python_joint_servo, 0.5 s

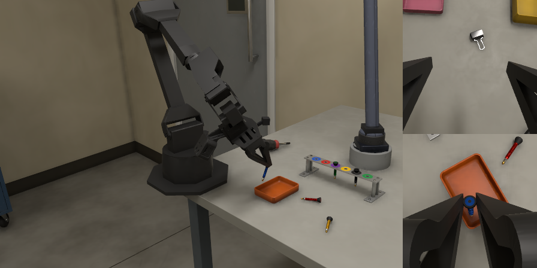R joints 38 -29 151 37 53 88, 156 -275 81, -16 48 -87, 95 31 0, 11. L joints -41 -23 128 43 77 83, 324 524 193, 45 -48 -75, -71 -71 2, 66. Camera 986 -307 479, -92 -12 -36, -10 99 -7
right.servo_j([0.656, -0.499, 2.641, 0.640, 0.917, 1.536])
right.gripper.move(0.011)
left.servo_j([-0.721, -0.394, 2.239, 0.743, 1.338, 1.450])
left.gripper.move(0.066)

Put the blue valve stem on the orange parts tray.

right.servo_j([0.661, -0.388, 2.681, 0.729, 0.790, 1.419])
right.gripper.move(0.001)
